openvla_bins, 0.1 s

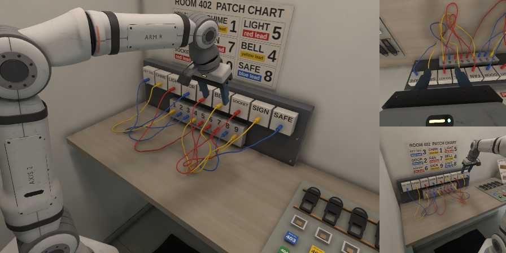R 77 -88 743, 25 59 77, -78 -35 52, 60. Camera 608, 2 -85 -53

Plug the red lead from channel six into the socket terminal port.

done
